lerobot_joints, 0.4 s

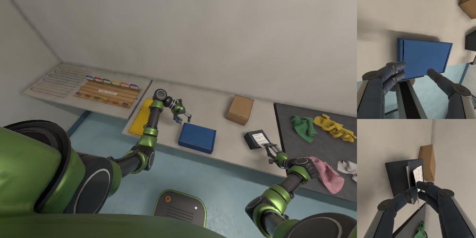R joints 43 13 78 25 -81 -71, 580 -459 898, 83 40 -39, 35 17 92, 0, tips 0 -5 144, 12 7 147, -12 7 146. L joints 4 20 86 66 -103 102, 580 104 987, -2 -40 -92, -3 -91 40, 42, tips 0 30 145, 12 -29 146, -12 -29 147. Torso joints 703. Base. Head 15 55. Camera 104 17 1698, 55 15 -82, 26 -97 0
{"right_j1.pos": 43.0, "right_j2.pos": 12.6, "right_j3.pos": 77.9, "right_j4.pos": 25.4, "right_j5.pos": -80.7, "right_j6.pos": -70.9, "right_grip.pos": 0, "right_thumb_x.pos": 0.0, "right_thumb_y.pos": -5.2, "right_thumb_z.pos": 144.5, "right_index_x.pos": 11.5, "right_index_y.pos": 6.9, "right_index_z.pos": 146.7, "right_middle_x.pos": -11.5, "right_middle_y.pos": 7.4, "right_middle_z.pos": 145.9, "left_j1.pos": 4.4, "left_j2.pos": 20.2, "left_j3.pos": 85.8, "left_j4.pos": 66.0, "left_j5.pos": -102.7, "left_j6.pos": 101.8, "left_grip.pos": 34, "left_thumb_x.pos": 0.0, "left_thumb_y.pos": 30.3, "left_thumb_z.pos": 145.5, "left_index_x.pos": 11.5, "left_index_y.pos": -29.2, "left_index_z.pos": 146.1, "left_middle_x.pos": -11.5, "left_middle_y.pos": -29.4, "left_middle_z.pos": 147.0, "t1.pos": 702.8, "forward.pos": 0.0, "left.pos": 0.0, "turn_left.pos": 0.0, "pan.pos": 15.0, "tilt.pos": 54.9}

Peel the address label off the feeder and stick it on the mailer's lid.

{"right_j1.pos": 35.9, "right_j2.pos": 13.1, "right_j3.pos": 94.7, "right_j4.pos": 14.6, "right_j5.pos": -98.8, "right_j6.pos": -56.3, "right_grip.pos": 0, "right_thumb_x.pos": 0.0, "right_thumb_y.pos": 5.8, "right_thumb_z.pos": 139.1, "right_index_x.pos": 11.5, "right_index_y.pos": -4.1, "right_index_z.pos": 141.4, "right_middle_x.pos": -11.5, "right_middle_y.pos": -1.0, "right_middle_z.pos": 142.1, "left_j1.pos": 4.4, "left_j2.pos": 20.2, "left_j3.pos": 85.9, "left_j4.pos": 66.0, "left_j5.pos": -102.8, "left_j6.pos": 101.8, "left_grip.pos": 34, "left_thumb_x.pos": 0.0, "left_thumb_y.pos": 30.1, "left_thumb_z.pos": 145.5, "left_index_x.pos": 11.5, "left_index_y.pos": -29.1, "left_index_z.pos": 146.3, "left_middle_x.pos": -11.5, "left_middle_y.pos": -29.2, "left_middle_z.pos": 147.0, "t1.pos": 702.8, "forward.pos": -0.1, "left.pos": -0.1, "turn_left.pos": 0.0, "pan.pos": 15.1, "tilt.pos": 55.0}
